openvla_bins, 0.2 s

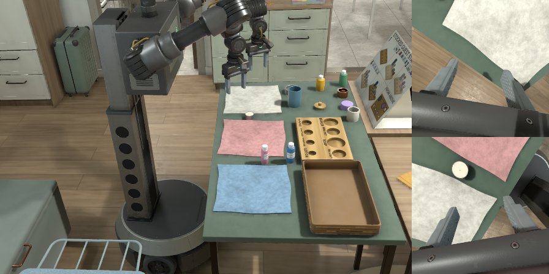R 130 -211 1969, 6 83 56, -84 34 -42, 70. L 252 -343 2199, 6 82 56, -93 25 -27, 67. Base. Camera 1081, -6 -83 -56

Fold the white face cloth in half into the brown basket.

140 135 139 130 150 141 150 124 136 131 129 143 138 149 128 128 128
